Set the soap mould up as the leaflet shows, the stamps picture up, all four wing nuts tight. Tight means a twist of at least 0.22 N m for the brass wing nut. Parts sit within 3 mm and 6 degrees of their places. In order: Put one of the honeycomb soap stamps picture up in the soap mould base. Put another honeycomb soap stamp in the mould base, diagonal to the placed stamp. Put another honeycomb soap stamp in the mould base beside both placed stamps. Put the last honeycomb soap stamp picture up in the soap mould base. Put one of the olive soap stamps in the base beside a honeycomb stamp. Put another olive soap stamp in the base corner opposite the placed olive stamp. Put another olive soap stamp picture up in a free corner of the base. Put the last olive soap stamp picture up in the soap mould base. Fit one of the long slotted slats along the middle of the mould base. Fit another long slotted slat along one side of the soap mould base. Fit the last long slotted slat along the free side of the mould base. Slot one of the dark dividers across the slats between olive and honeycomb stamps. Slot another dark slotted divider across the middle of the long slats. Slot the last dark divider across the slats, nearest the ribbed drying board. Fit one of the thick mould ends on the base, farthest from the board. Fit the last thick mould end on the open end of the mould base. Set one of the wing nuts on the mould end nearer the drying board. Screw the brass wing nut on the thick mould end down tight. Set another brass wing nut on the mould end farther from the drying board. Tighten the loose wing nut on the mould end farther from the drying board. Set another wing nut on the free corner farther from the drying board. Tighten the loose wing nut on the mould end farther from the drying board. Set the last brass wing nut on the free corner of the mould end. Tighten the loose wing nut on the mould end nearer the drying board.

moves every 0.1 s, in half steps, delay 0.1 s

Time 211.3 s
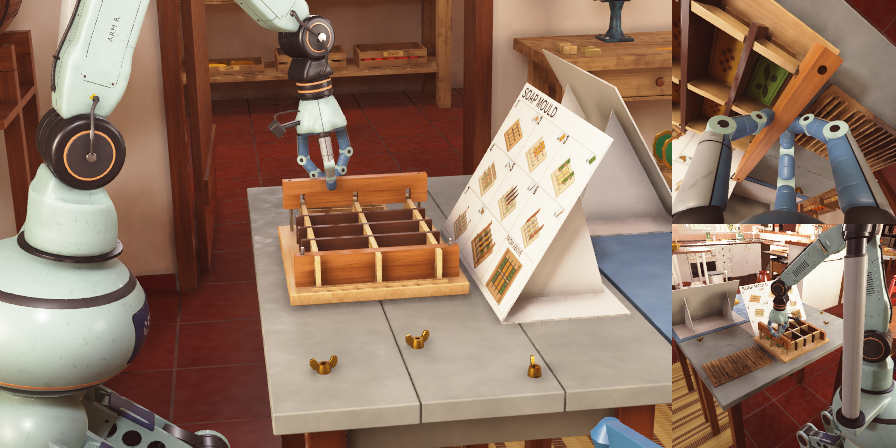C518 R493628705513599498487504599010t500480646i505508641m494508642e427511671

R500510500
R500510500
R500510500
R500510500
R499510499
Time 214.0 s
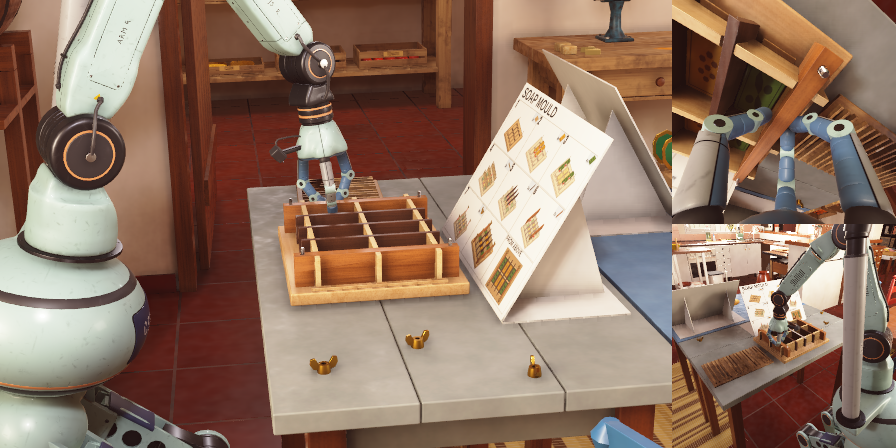C518 R493639705513599498487504599018t500477646i509511642m491510642e433514675

hold
Rt500501500i503501501m497501501
Rt500499501i508501503m493501503
Ri508501503m492501503
Ri508501503m492501502
R500498500t500497500i508502502m492502502
R500480500
R501462496i505502501m496502501
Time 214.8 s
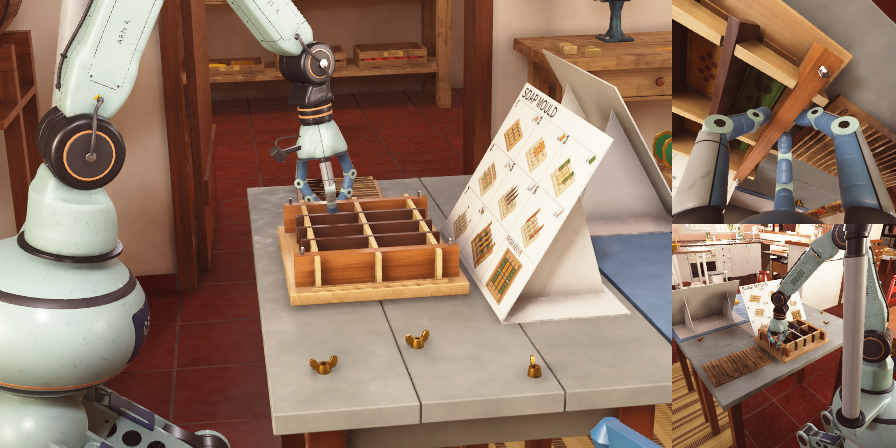C518 R493639705513599498487504599029t500475647i518512645m481512645e433514675

R506456476500502500500
R513460454501506501500t500501500i501500501m499500500
R524472426501510501500t500506498i494496498m507495497
R530484402501512501500t500503500i498498500m502498500
R531494386500516503500t500507498i491495497m509495497
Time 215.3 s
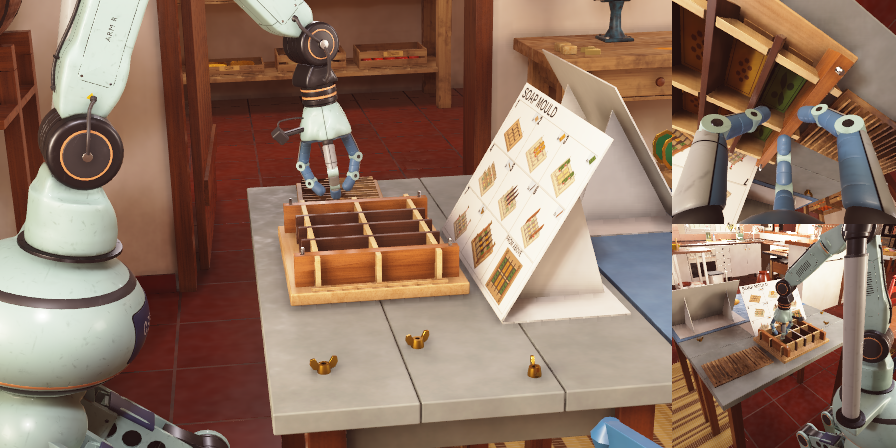C518 R496629695512599499491503600034t500475646i522513646m478513646e427511670

R532500382500518503500t500498501i502501501m498501501
R535502379500518503500t500506498i492496497m508496497
R537500380500520503500t500498501i503502502m496502502
R536500377500522503500
R535500379500522503500t500496502
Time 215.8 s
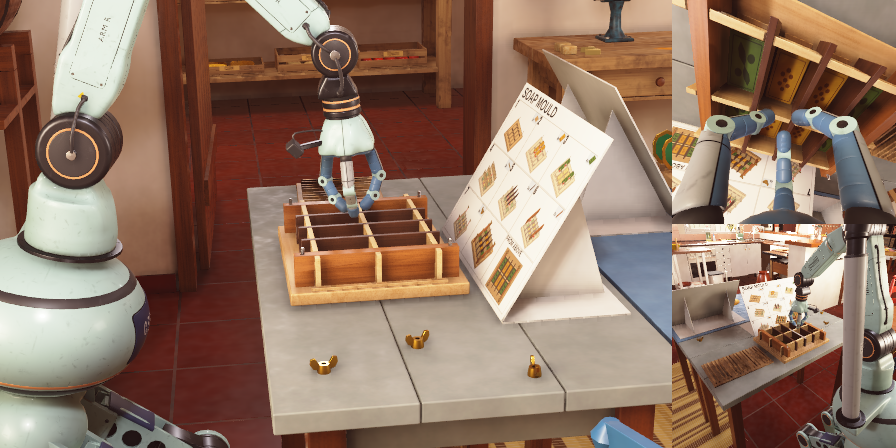C518 R505628663509600499507500600021t500480645i516509644m485509644e430512665

R535502379502522504500
R535502379500522506500
R535502379499520504500
R535502379500520503500
R536500377500520503500
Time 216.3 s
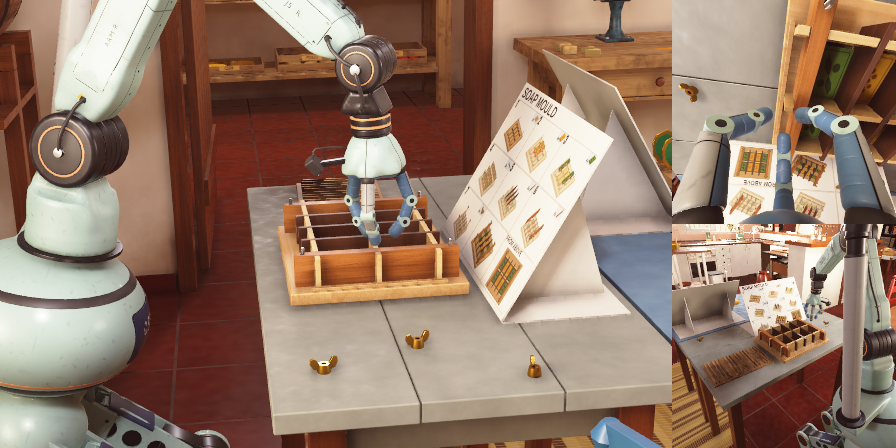C518 R513628633505600500525499597030t500476647i520512647m480511646e442518655

R535502379499520504500
R533508390499518504500
R529516400499514501500
R522534419499512501500
R517548439499510501500
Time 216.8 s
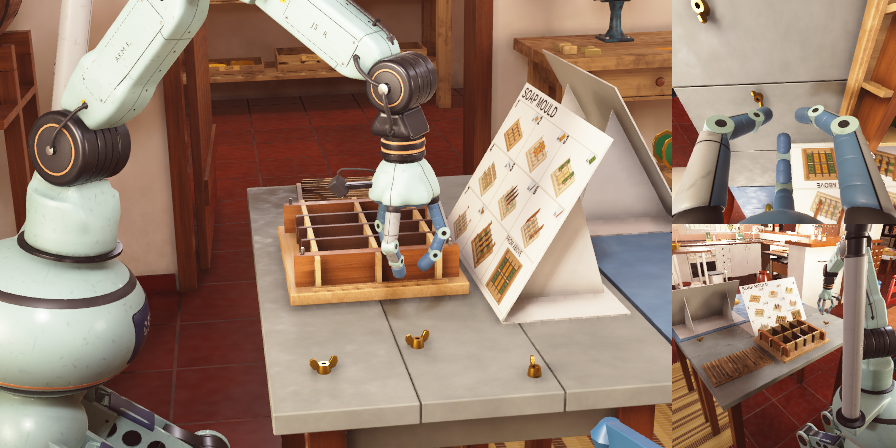C518 R522630599501600500543499590030t500476647i520512647m480511646e454529640

R513554463499506501500
R507552481500504500500
R501540493
R500526497
R500512500
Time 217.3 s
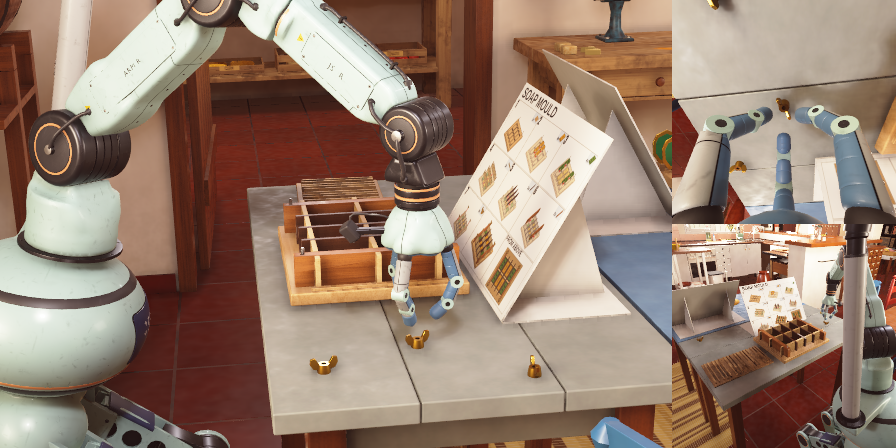C518 R524642590500600501548499588030t500476647i520512647m480511646e461539633

hold
hold
hold
hold
R500506500
R499514501
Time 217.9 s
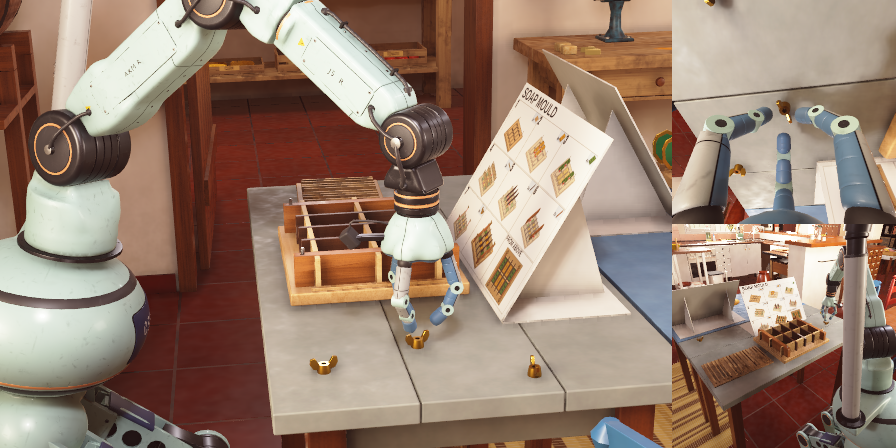C518 R524644589500600500548500588030t500476647i520512647m480511646e462539632

R499520501
R500520500
R500520500
R500520500
R500518500
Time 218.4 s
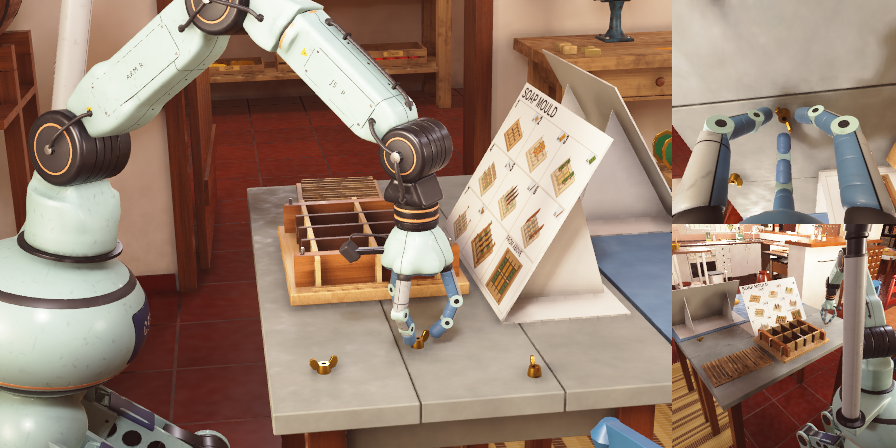C518 R524649590500600501548499588030t500476647i520512647m480511646e463541632

R500514500t500501500
R500510500t500504498i495497498m505498498
R500506500t500505500i496498500m504498500
Rt500505500i496498500
Ri498498501m502499501
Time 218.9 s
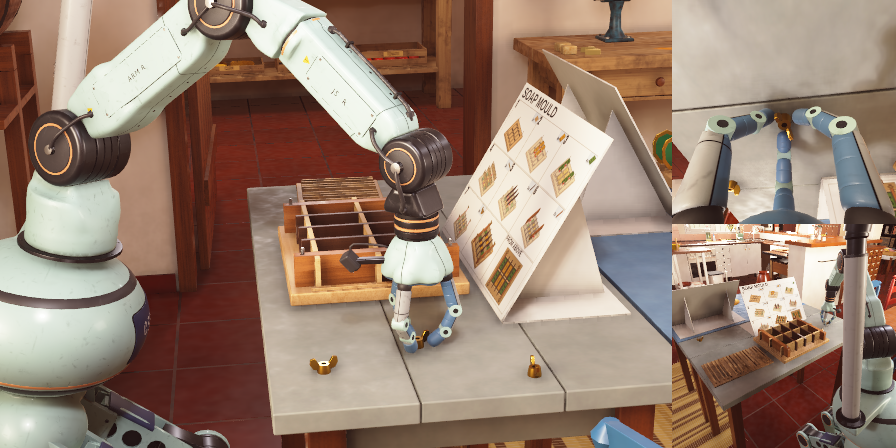C518 R524652590500600500548500588023t500480646i517510646m483510646e464542631

Rt500504500i497498500m503498500
Rt500505500i496498500m504498500
Ri496498500m504498500
Rt500505500i500500501m504498500
Rt500499500i501500500m505497500
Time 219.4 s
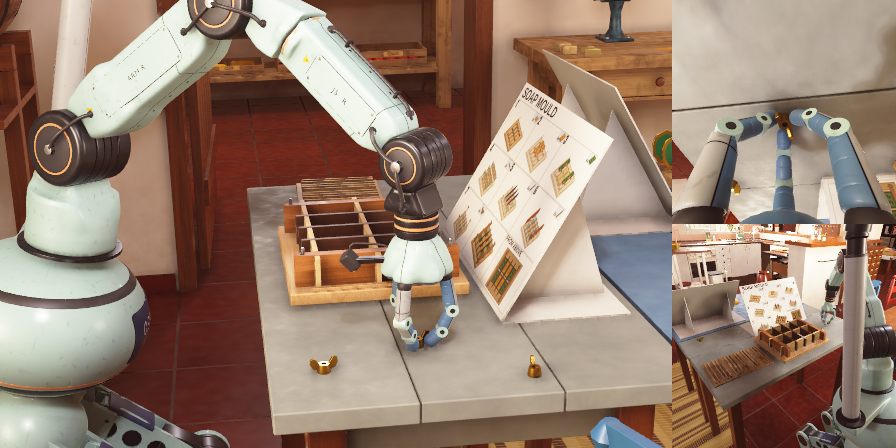C518 R524652590500600500548500588015t500485647i514508647m486508647e464542631

hold
Rm505497500
Rt500504499i495498498m504498498
Rt500509497i489494495m509496495
Rt500513494i484491491m514493490
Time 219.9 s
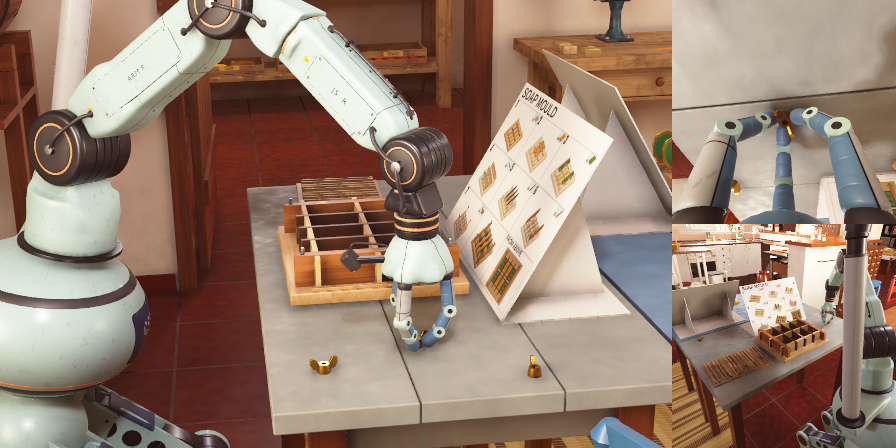C518 R524652590500600500548499588013t500485647i515508647m490505647e464542631

Rt500513494i484491491m514492490
Rt500512494
Rm513493492
hold
hold
R500480500
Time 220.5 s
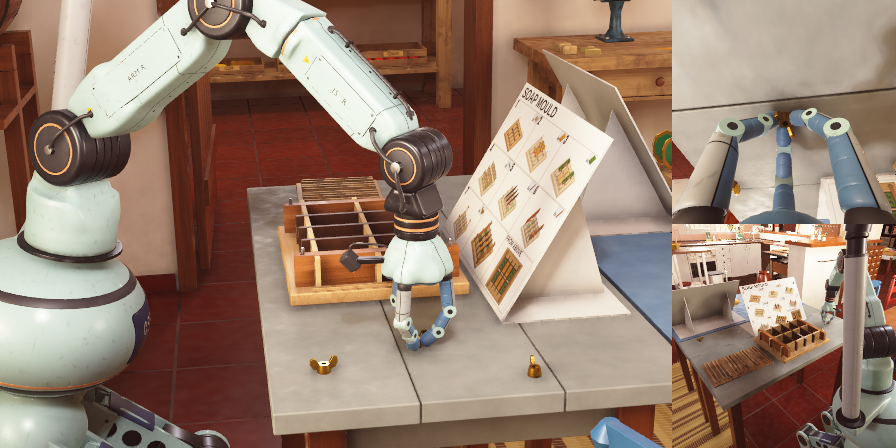C518 R524652590500600500548500588010t500487646i513508646m491505646e464542631

R499456504500498500500
R493438513500494500500
R488434524500490500500
R481436540500486500500
R477440556500482500500
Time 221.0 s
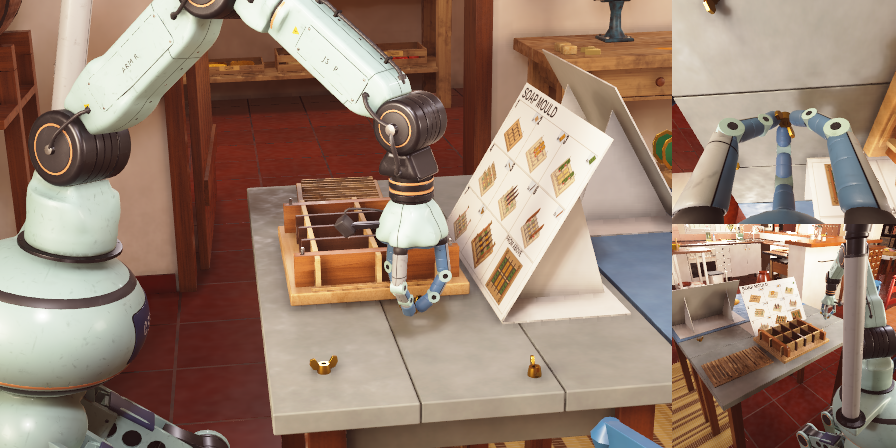C518 R523639593500600500543500590010t500487646i513508646m491505646e459536635

R469448573499480501500
R463456586499478501500
R456466599501474501500
R451474610501468501500i484490491m512494493
R446482617501466501500
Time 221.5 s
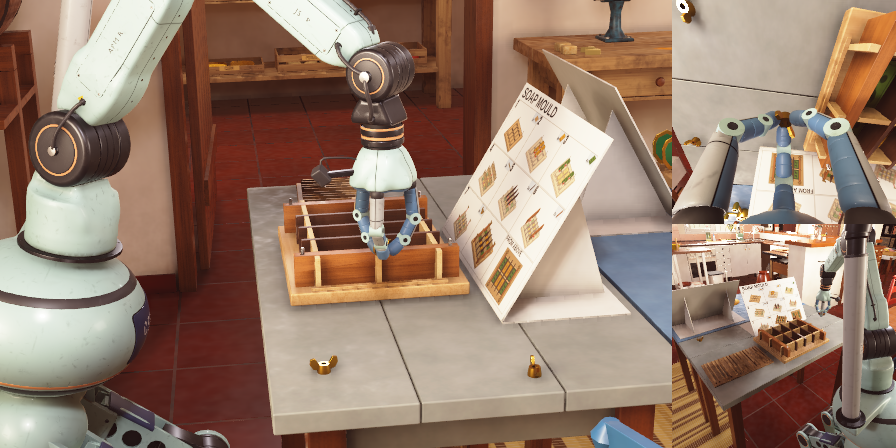C518 R513627616500600500523500597010t500487646i513508646m491505646e447521649

R445488622501466501500
R448494619501466501500
R447498620501464501500
R447500620501464501500
R447500620501466501500
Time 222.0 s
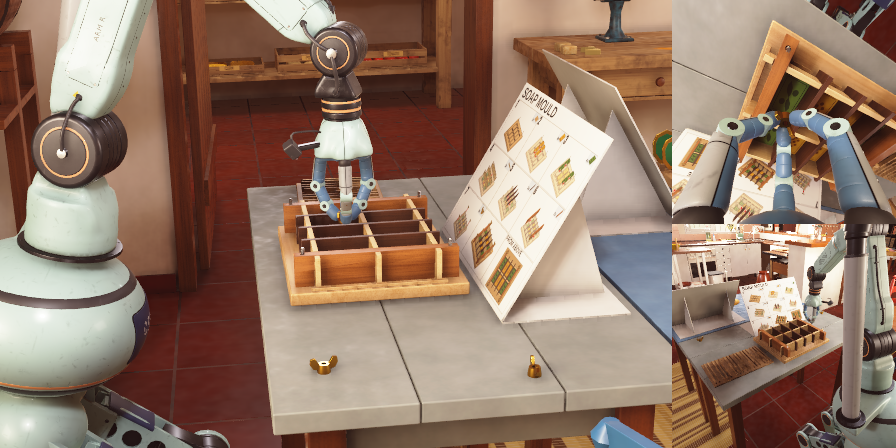C518 R499624649501600499490501599010t500487646i513508646m491505646e430512662

R448502619501468501500
R446502617503468503500
R448502616503470503500
R452504612503474500500
R457506600503480500500
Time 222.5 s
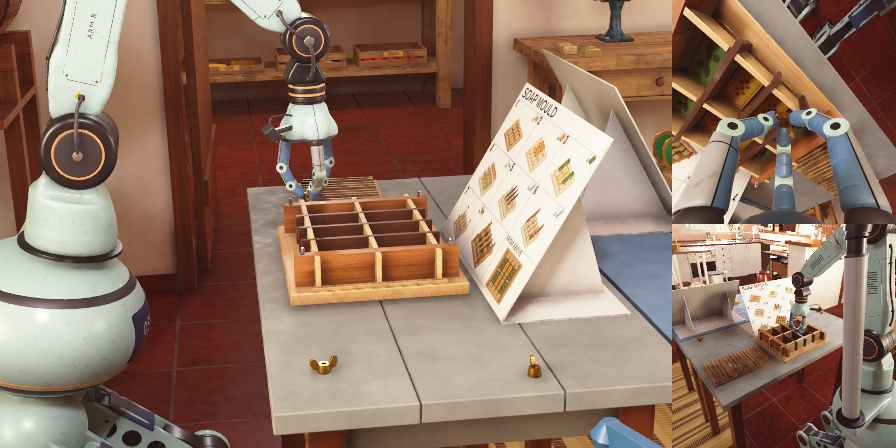C518 R485625680500600499461501592010t500487646i513508646m491505646e418508665

R461506587503484503500
R469508570503488503500
R477510553
R488512533503498500500
R495514517
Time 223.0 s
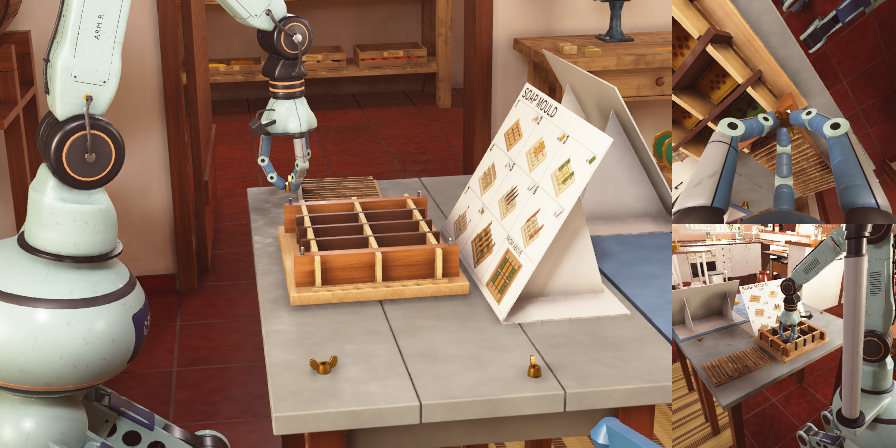C518 R476627700500600499451501587010t500487646i513508646m491505646e418508666

hold
hold
hold
Rt500512494i484489490m512495494
hold
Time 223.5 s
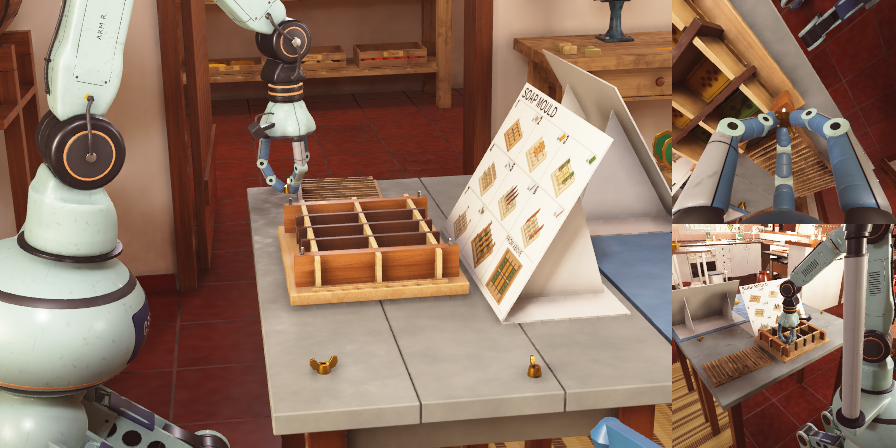C518 R476628701500600500451500587010t500487646i513508646m491505646e419508667

hold
R501502501497500503500
R504502504493500507500
R506504503492500506500
R503508500
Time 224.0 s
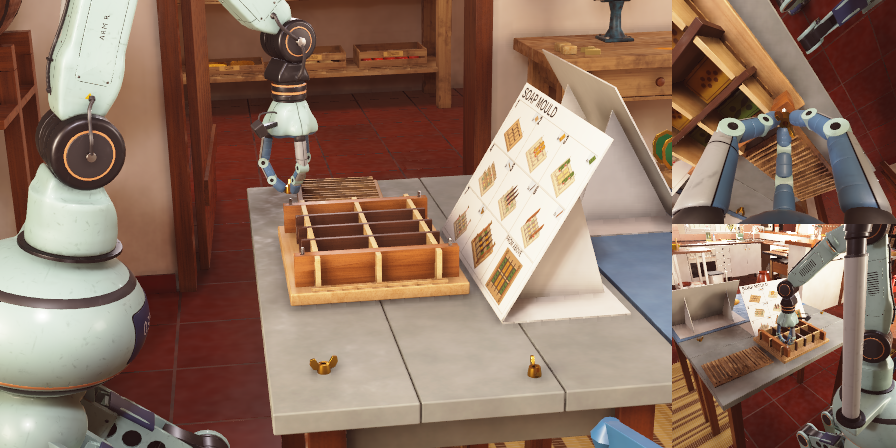C518 R477629701497600497451501587010t500487646i513508646m491506646e421509668

R500508500
R500508500
R500508500
R500508500
R500508500
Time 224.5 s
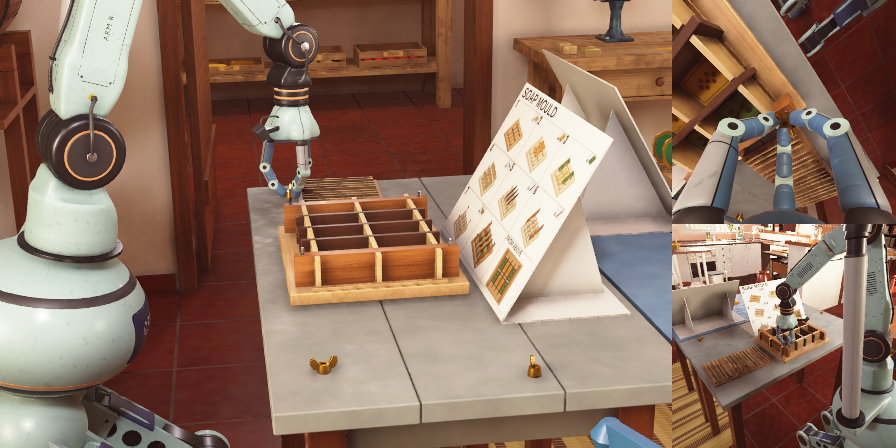C518 R477631701497600496451502587010t500487646i513508646m491506646e424510670

R500508500
R500508500
R500508500
R500506500
hold
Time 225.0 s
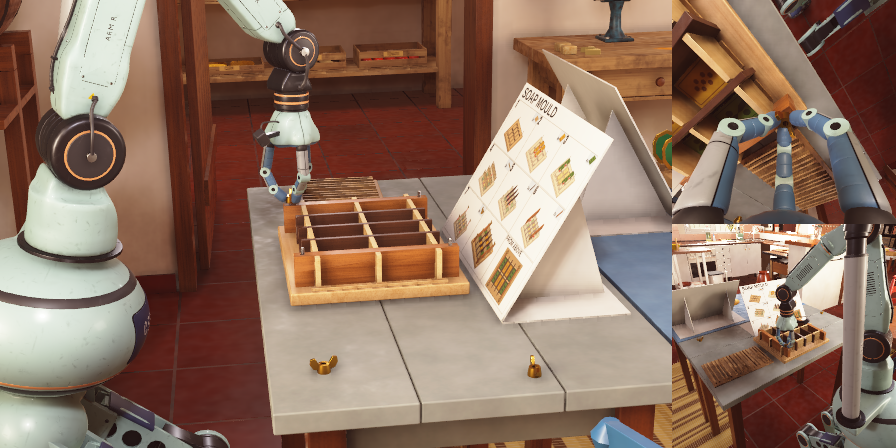C518 R477633701497600496451502587010t500487646i513508646m491506646e425510670

R500500500
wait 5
Rt500508496i489493494m507496496
Rt500502499i497498499m502499499
Rt500498500i501501500m499501500
Rt500496500i503502500m497502500
Rt500493500i505503500m492504500
Rt500484500i514507499m484509500
Rt500487500i510505500m486508500
Rt500492500i506503500m491505500
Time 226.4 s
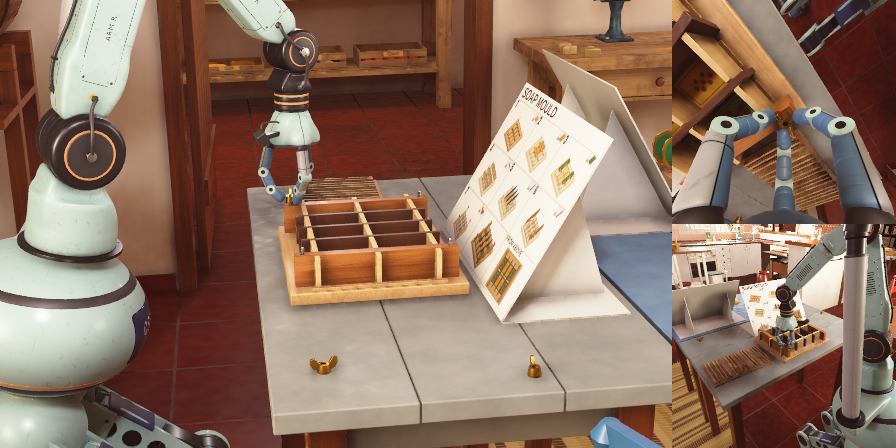C518 R477633701497600496451502587025t500479646i519512647m483510646e425510671

hold
hold
R497498503
R490494510506500497500
R481492515508500494500
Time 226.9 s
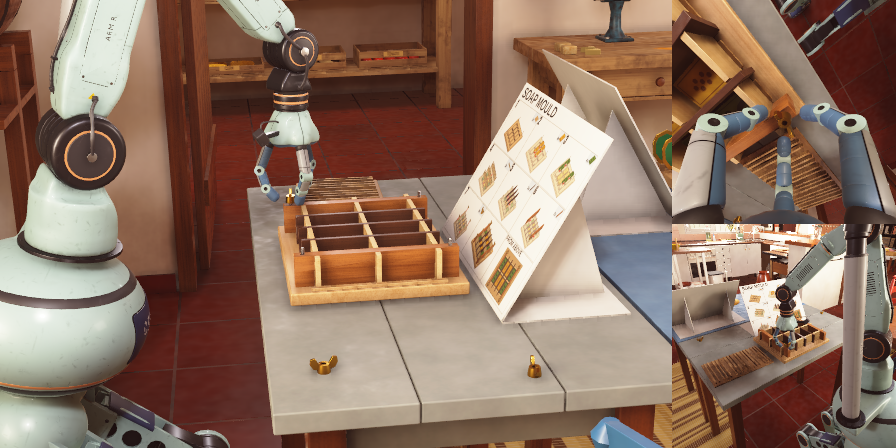C518 R476633702497600496451502587042t500471646i525515647m475515646e425510671

R469496506
R462500502
R464500512
R472500526t500503499
R490500537
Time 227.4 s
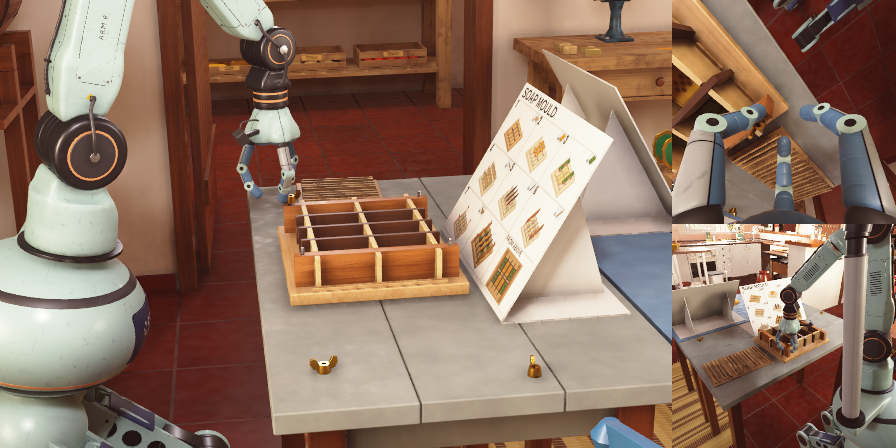C518 R469632704500600500451500587044t500468647i525515647m475515646e419508668

R508502538t500505499
R528500529
R537500516
R541500498t500502500
R535502481501498499500
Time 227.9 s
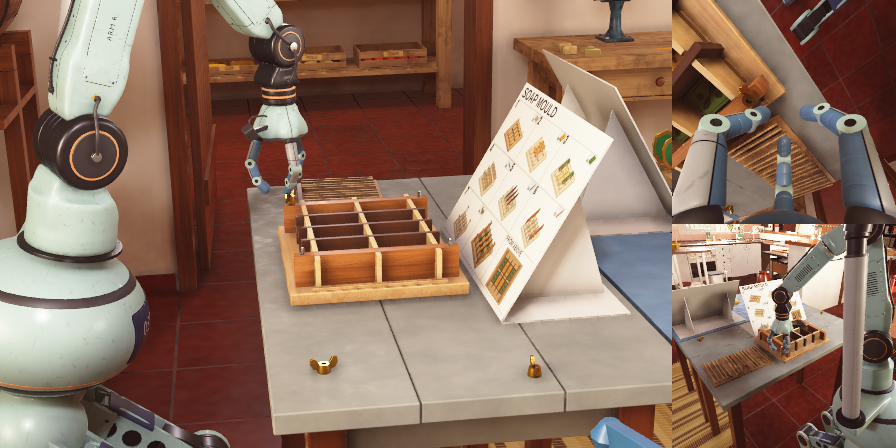C518 R472632712499600499451500587040t500474646i525515647m475515646e423510671

R519502468t500498501
R500500462t500495501
R481500465t500494502
R464502474t500493502
R456502491
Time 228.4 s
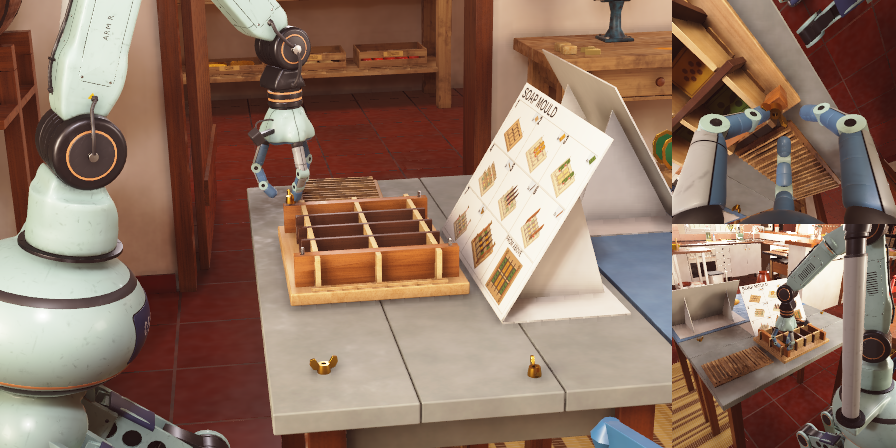C518 R474632704500600500450500587042t500472647i525515647m475515646e422509669

R461502510t500498500
R474500528t500501499
R491500536t500503499
R509502537t500505499
R526502530t500506498
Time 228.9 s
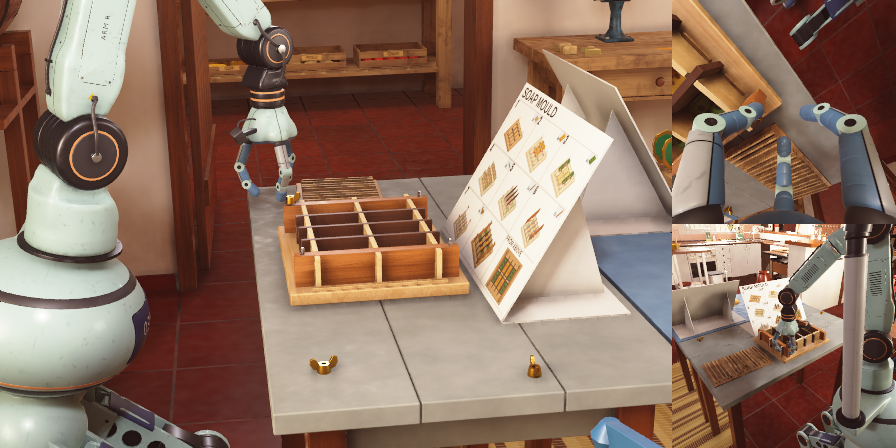C518 R468632709500600500451500587046t500466648i525515647m475515646e420509668

R537500516t500506498
R542500499t500505499
R535500481
R520500467t500498501
R498500462t500496502
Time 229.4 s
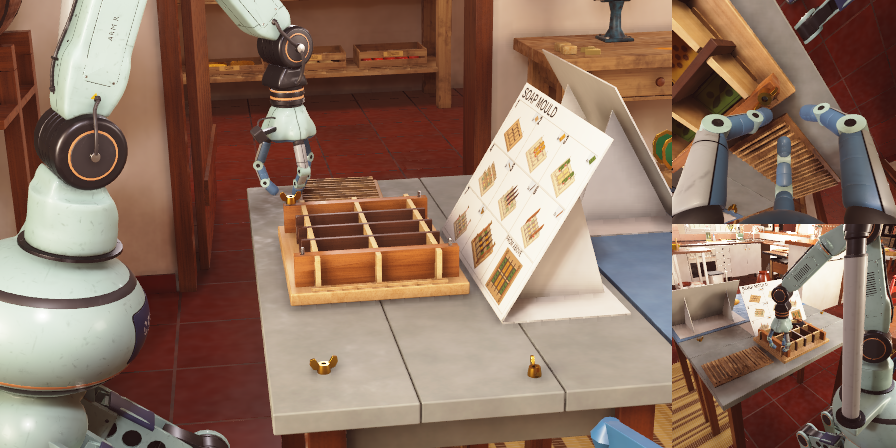C518 R476632709500600500451500587038t500477645i525515647m475515646e425510672

R482502464t500494502
R465502475t500493502
R454504490t500493502
R459502511
R474500528
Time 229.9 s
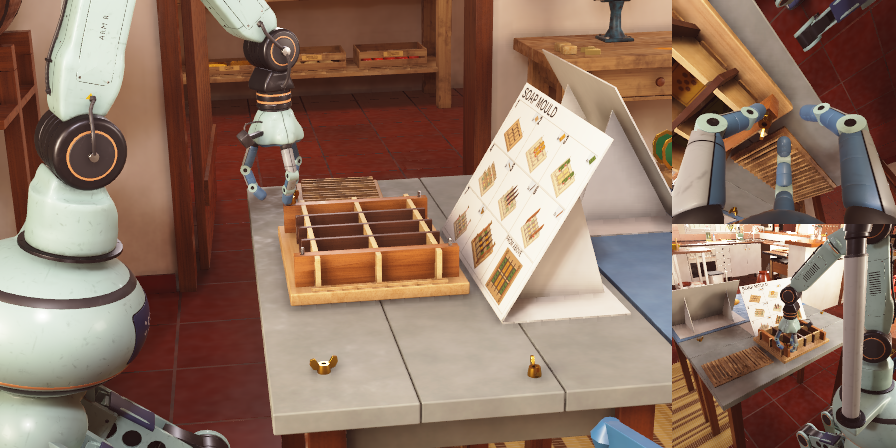C518 R471633704500600500450500587044t500468647i525515647m475515646e420509668

R491502536t500503499
R509502537t500505499
R528500529t500506499
R540500516t500506499
R541500498t500504499
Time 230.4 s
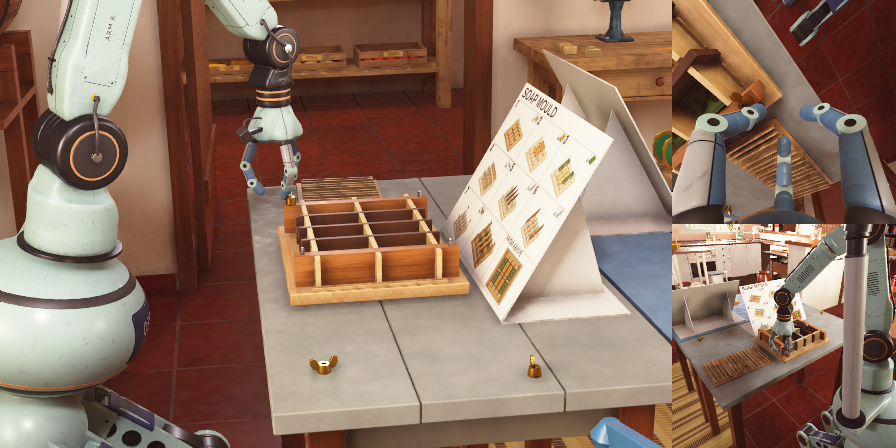C518 R471633712500600500451500587043t500470647i525515647m475515646e422510671

R533500479
R519500466t500498500
R500502462t500496501
R479502467t500495501
R464502474t500494501
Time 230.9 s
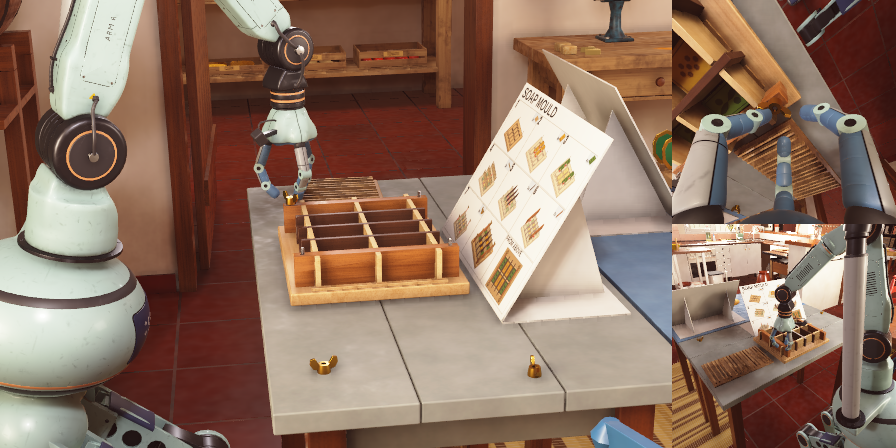C518 R476633706500600500450500587040t500474646i525515647m475515646e424510670

R456502491t500496501
R461500512
R475500529t500501500
R492502537t500503499
R511502538t500505499
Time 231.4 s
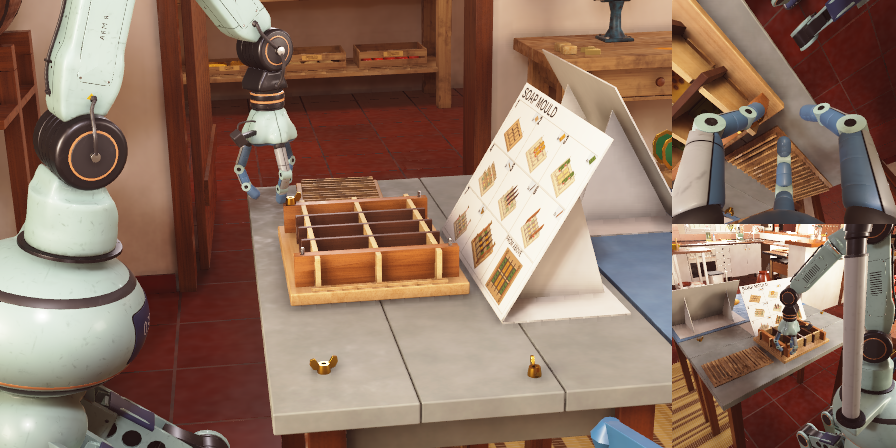C518 R467633707500600500450500587045t500466648i525515647m475515646e419508668

R526500530t500506499
R539500515t500506499
R542500496
R533500477
R516500466
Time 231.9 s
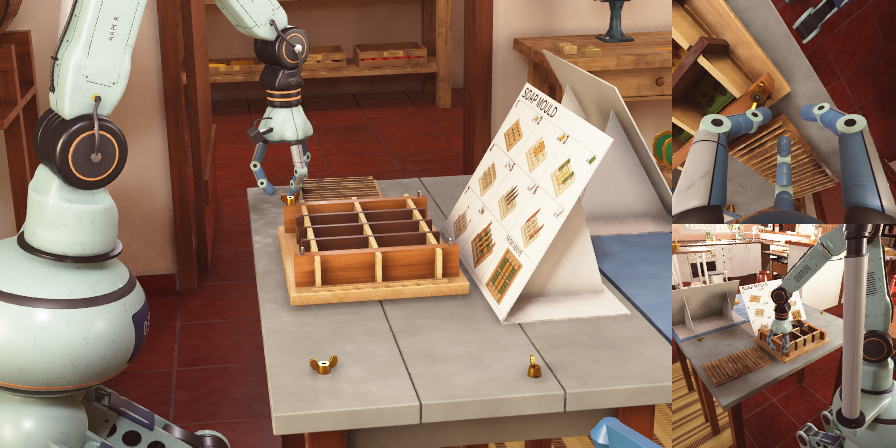C518 R475633711500600500451500587039t500476645i525515647m475515646e425510672

R495502465t500496501
R486500468t500499501i496498500m504498500
R498498473t500497501
R512498481t500497501i495497500m508495500
R511498491t500497501i495497500m504498500
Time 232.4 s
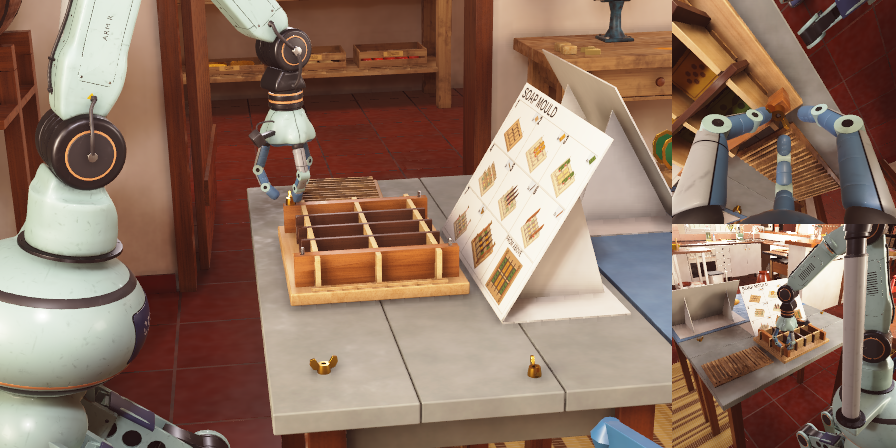C518 R476632703500600500450500587035t500475646i522513647m478513646e423509669

Ri496497500m504498500
Rt500501500i498499499m501499499
Rt500506498i495497497m506496497
Rt500505500i498499500m502499500
hold
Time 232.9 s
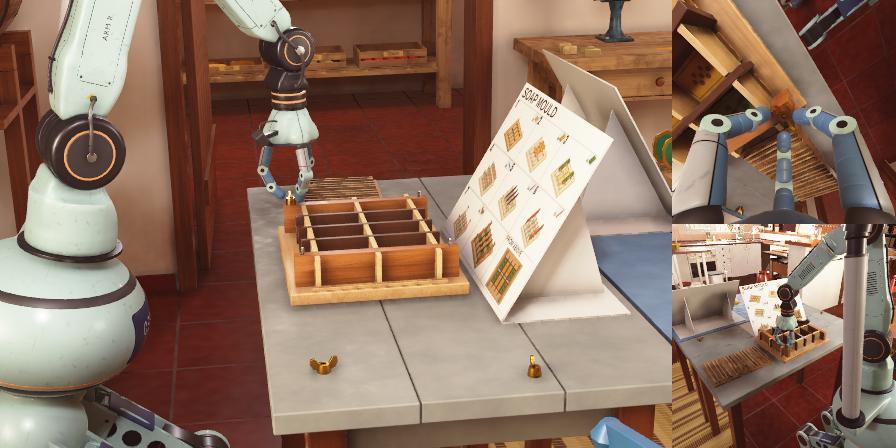C518 R477632703500600500451500587025t500476646i517510645m484509645e423510669

Rt500502501
Rt500499500
Rt500505498i493496497m506496497
Rt500501500i499499500m500499500
Rt500505499i494497498m505497498
Rt500508497i491495495m509495496
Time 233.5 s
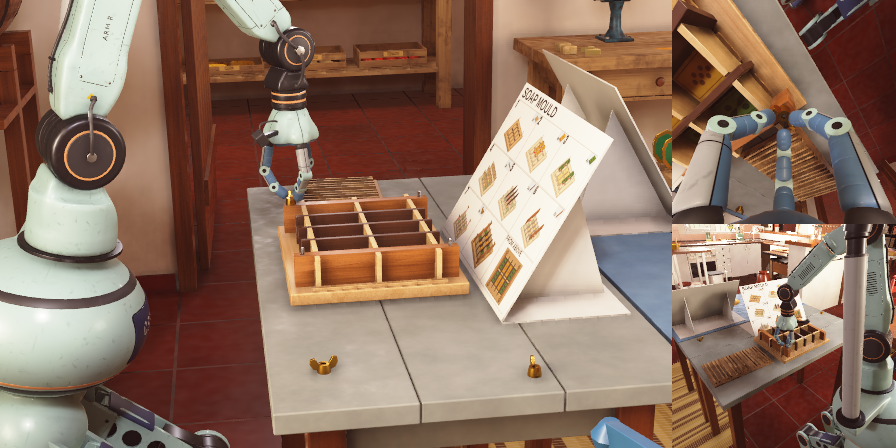C518 R477632703500600500451500587018t500480646i513508645m486508645e423510669

Rt500509496i489494494m511494494
Rt500498502i505503502m495503503
R503498500500514500500t500494504i507504503
R506498497500550500500t500492504i508505503m489507505
R504500496500586500500i504503501m495503501
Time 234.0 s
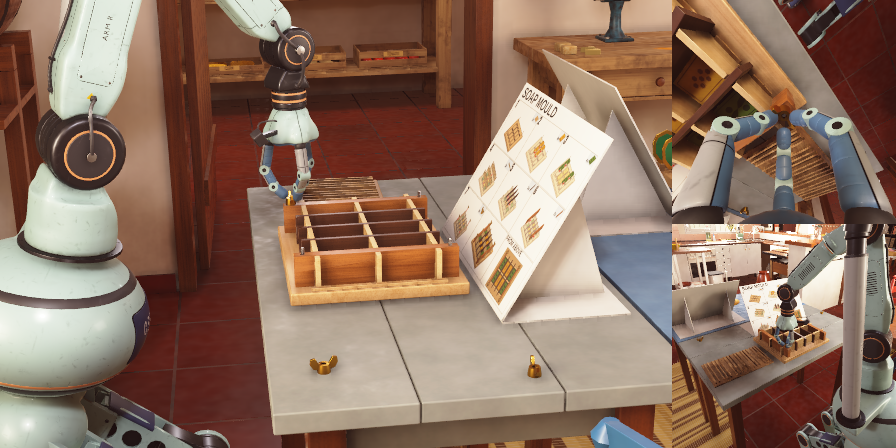C518 R477632702500600500459500591018t500482646i515509646m486508646e423510669

R506502494500604500500t500499500i501500500m499501500
R503502491500612500500i499499500
R500500492501612501500t500501500
R500500492501604501500i498499499
R498500493500588500500
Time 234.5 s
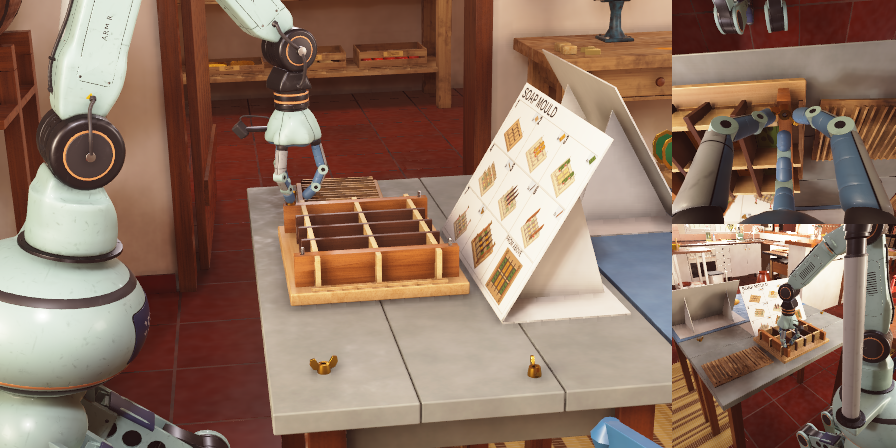C518 R478632701500600500552500585023t500481647i518510647m484510646e423510669

R497500494500572500500
R496500496500566500500i496499499
R497500497500566503500
R496500499501562501500i494499498
R496500499500562500500
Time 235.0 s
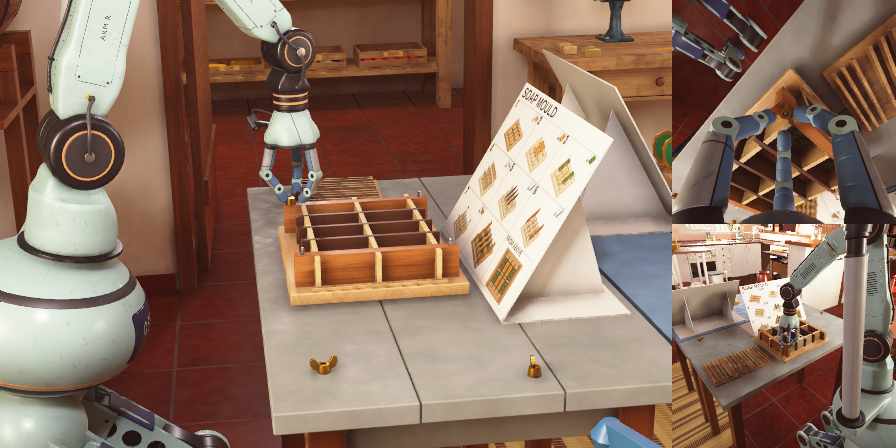C518 R478632699500600500594500534024t500481647i520509648m484510646e422509669

R496500499500566500500i492500498
R494500500500560500500
R496500502500544500500i489500497
R500500503500530500500
R500500503500524500500t500499500i486500496
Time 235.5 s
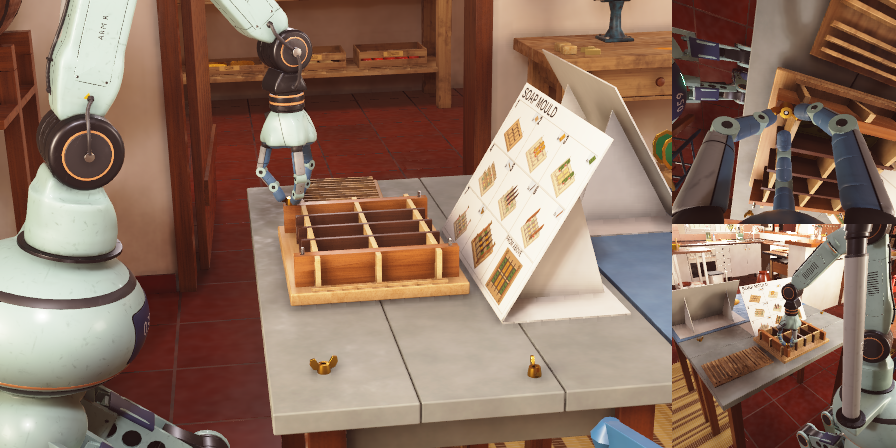C518 R476632698500600500599500486025t500482647i523509648m484510646e421509668

R501500501500490500500
Ri484501495
Rt500499500i483501495
Rt500499500i484501494
Ri483501494
R500500500500490500500t500492500i488504494m495503500
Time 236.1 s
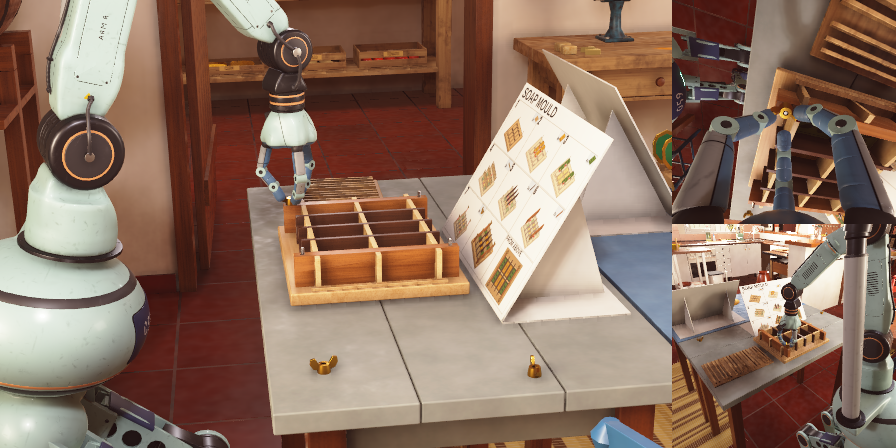C518 R477632698500600500599500489024t500481646i521509648m484510646e421509668

R501500501500466500500t500490500i489505494
R504500501500452500500t500490500
R506498500500454500500t500493500i491504496
R504498498500462500500t500500501i494502497
R503496500500472500500t500503500i495502498
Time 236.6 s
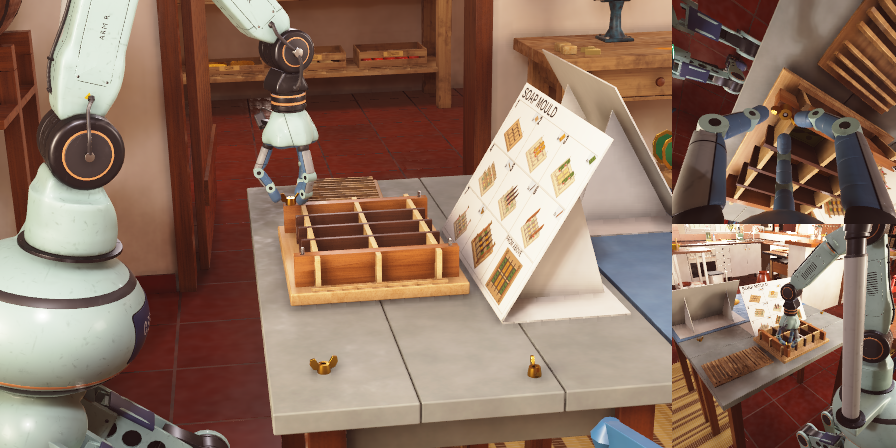C518 R477632699500600500598500518033t500471646i516514644m479512646e422509668

R503494500499482499500t500504500i497502499
R501492499i498502500
R499494499i500501501
Ri504497502
Ri507496503
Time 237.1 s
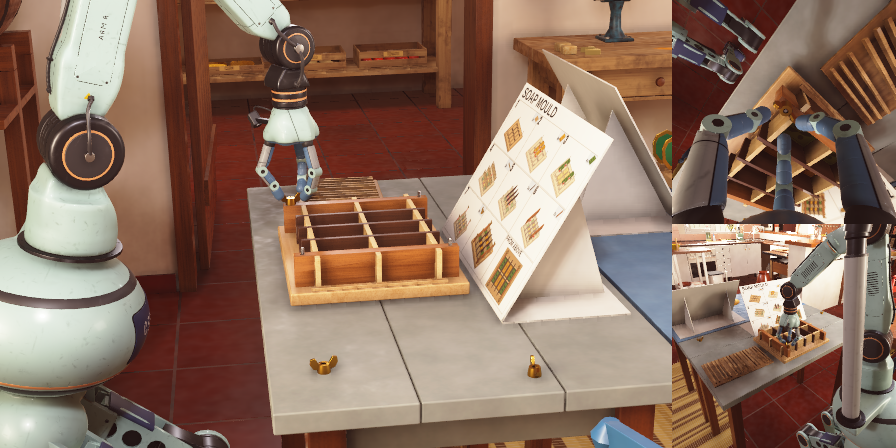C518 R478631699501600500595500533032t500474646i513517644m479512647e421509668

Ri507496502
hold
R500490500t500498500i505500500m498501500
R500476500i503501500
R501470487t500499500
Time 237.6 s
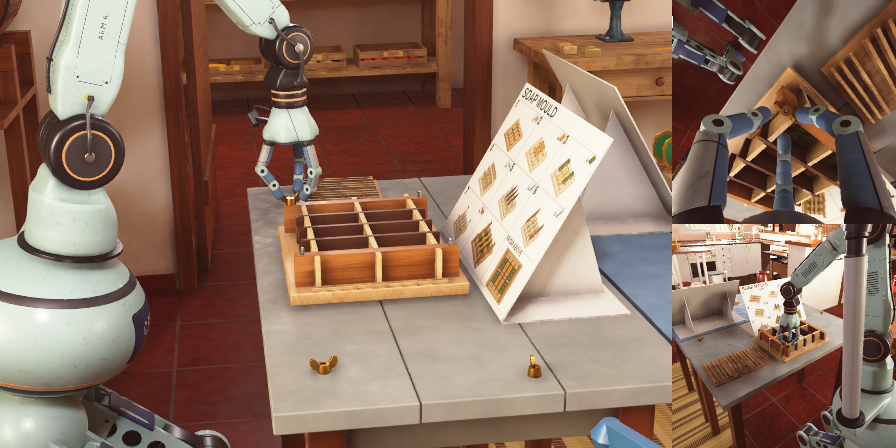C518 R478630699500600500595500532034t500474646i521512646m478513646e420509668

R505478466501498501500
R510486438500496500500t500501500i499499500m502499500
R515490409500492500500t500505499i493496498m507496498
R514492386500490500500t500501500i498499500m502499500
R517496372499488499500t500506498i493496497m507496497
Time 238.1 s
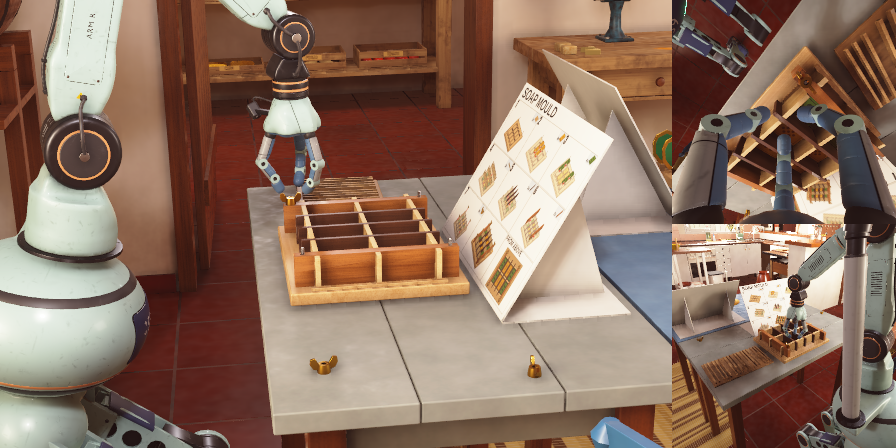C518 R479624686500600501593500536034t500474646i522512646m479512646e414507665

R516498367497486500500t500501500i499500500m501499500
R518498365497484500500t500505499i494497498m507496498
R518500365496484499500t500499501i501501501m500500501
R518500362496484499500i503502502m496502502
R516500364497482500500
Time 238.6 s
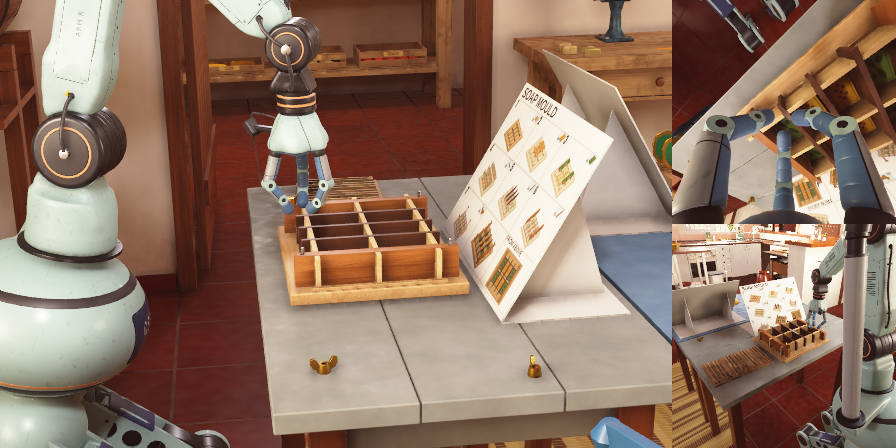C518 R483624651500600502588499548021t500479645i516509644m485509645e416508664

R518502365497482500500
R518502362494482500500
R519504364494484500500
R516510367497484500500
R516516364497484500500
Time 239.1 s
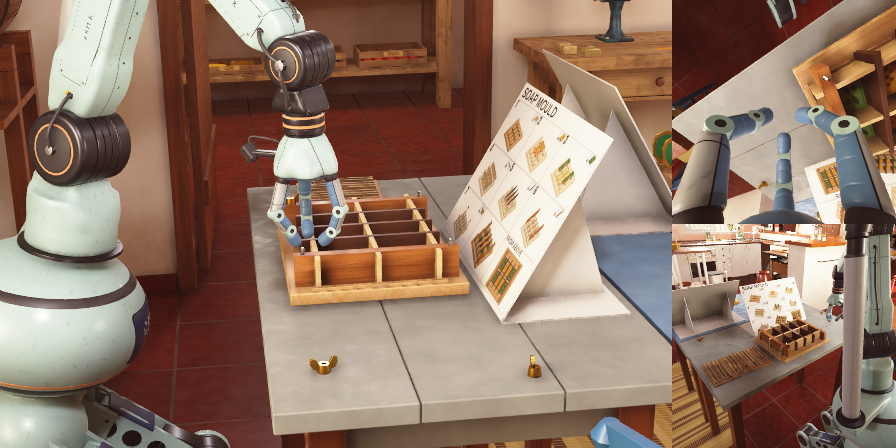C518 R487624614500600501579499561030t500477646i520512646m480512647e429512655

R516522369497484500500
R515528382497486500500
R513538396497490500500
R512546412496492499500
R510552438496494499500
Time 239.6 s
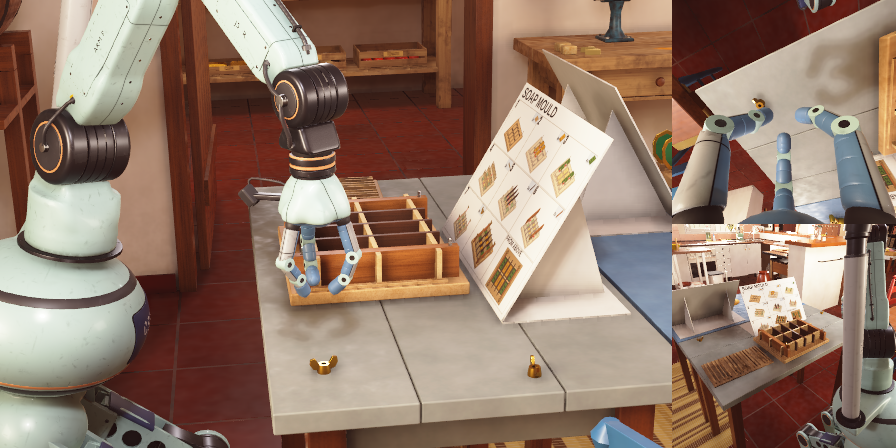C518 R491630582500600501570499571030t500477646i520512646m480512647e442522636

R506556459497494500500
R504548476
R501536490
R501520499
R500510500
